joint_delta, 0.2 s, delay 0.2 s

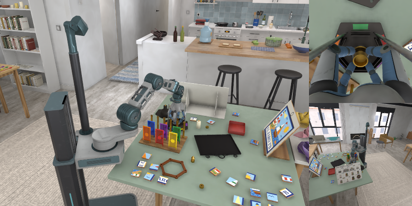R joints -16 -20 48 77 0 55 67, 604 324 853, 0 0 -100, 85 -52 0, 46, tips 0 -32 157, 32 0 157, 0 32 157, -33 0 157. Torso joints 589. Base. Camera 144 -1192 1801, 17 88 -45, 98 -19 0

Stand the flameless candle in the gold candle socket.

R493510428475500597497504t500498501i502500501m500501501r499500501 B500500500
